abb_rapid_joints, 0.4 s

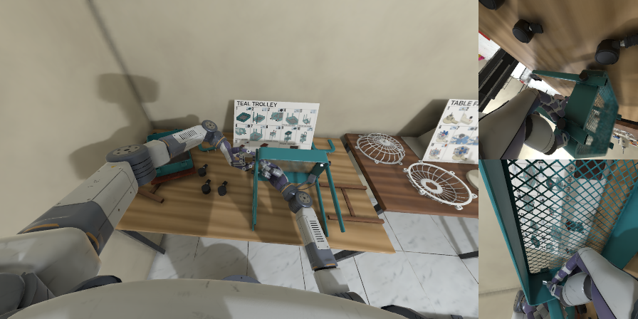R joints 3 6 -10 85 108 -31 30, 578 -55 146, 30 84 45, 87 -5 -48, 0, tips 17 39 124, 17 52 126, 7 44 65, -10 43 57, -22 41 53. L joints 67 19 -85 46 142 -83 128, 583 -10 161, 0 -100 0, 73 0 68, 26, tips 15 -26 124, 24 -67 125, 6 -67 126, -10 -40 66, -21 -39 60. Torso joints 690. Base. Head 5 49. Camera 128 6 678, 65 5 -76, 8 -100 0
T_ROB_R: MoveAbsJ [3.2,6.0,-10.1,85.3,108.1,-31.4,29.8], vmax, fine, tool0;
T_ROB_R: g_MoveTo 0.0;
T_ROB_R: Set_thumb [16.6,38.8,124.1];
T_ROB_R: Set_index [17.0,52.5,125.7];
T_ROB_R: Set_middle [6.8,44.1,65.4];
T_ROB_R: Set_ring [-9.8,42.5,57.5];
T_ROB_R: Set_little [-21.7,40.8,52.9];
T_ROB_L: MoveAbsJ [66.6,18.5,-84.7,46.0,142.0,-83.3,127.6], vmax, fine, tool0;
T_ROB_L: g_MoveTo 26.2;
T_ROB_L: Set_thumb [14.5,-25.8,124.4];
T_ROB_L: Set_index [24.1,-67.0,125.4];
T_ROB_L: Set_middle [6.0,-67.0,125.5];
T_ROB_L: Set_ring [-9.8,-40.4,65.8];
T_ROB_L: Set_little [-21.1,-39.3,59.6];
Set_torso [689.8];
Set_base [0.0,0.0,0.0];
Set_head [4.7,49.2];

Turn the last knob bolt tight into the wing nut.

T_ROB_R: Set_thumb [17.6,45.0,122.2];
T_ROB_R: Set_index [18.1,44.6,123.0];
T_ROB_R: Set_middle [6.8,44.1,65.3];
T_ROB_R: Set_ring [-9.8,42.6,57.1];
T_ROB_R: Set_little [-21.1,41.0,53.6];
T_ROB_L: MoveAbsJ [66.6,18.5,-84.7,46.0,142.0,-83.2,127.5], vmax, fine, tool0;
T_ROB_L: g_MoveTo 19.8;
T_ROB_L: Set_thumb [14.5,-30.8,124.4];
T_ROB_L: Set_index [24.1,-62.0,125.4];
T_ROB_L: Set_middle [6.0,-62.0,125.5];
T_ROB_L: Set_ring [-9.8,-40.5,65.3];
T_ROB_L: Set_little [-20.8,-39.3,59.7];
Set_base [0.0,-0.2,0.0];
